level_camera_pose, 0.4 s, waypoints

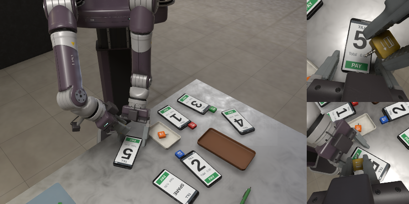R -94 638 622, 56 78 27, 43 0 -90, 25. L -69 723 638, -15 80 -58, -97 0 25, 83. Camera 1592, 1 65 76, 100 -1 0
R477659405556578527543500410025 L483681409485580442403500525083

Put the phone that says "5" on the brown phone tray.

R476659405556578527543500410014 L483681409484580442403499525055
